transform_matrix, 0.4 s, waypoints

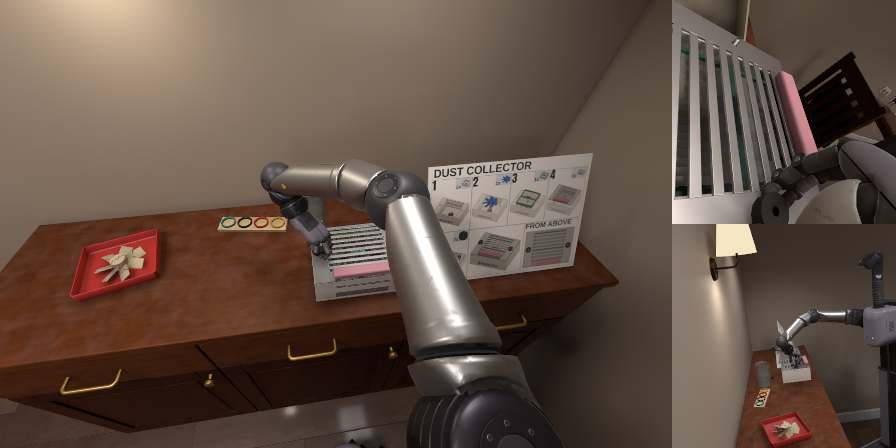R 497 -247 955, -1 -1 -100, -96 -27 1, 18, tips 12 23 104, 22 53 106, 6 55 105, -8 36 48. Base. Head -33 46. Camera 118 -47 1484, 58 -38 -72, -55 -83 0
matrix: 0.272 -0.962 -0.005 0.497 -0.962 -0.272 -0.006 -0.247 0.004 0.007 -1.000 0.955; gripper: 0.018; thumb: 0.012 0.023 0.104; index: 0.022 0.053 0.106; middle: 0.006 0.055 0.105; ring: -0.008 0.036 0.048
base: 0.000 0.000 0.000
head: -0.585 0.798

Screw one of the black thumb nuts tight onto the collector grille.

matrix: -0.707 -0.707 0.003 0.498 -0.707 0.707 -0.002 -0.247 -0.001 -0.003 -1.000 0.955; gripper: 0.004; thumb: 0.016 0.038 0.099; index: 0.018 0.042 0.102; middle: 0.005 0.048 0.102; ring: -0.008 0.036 0.047
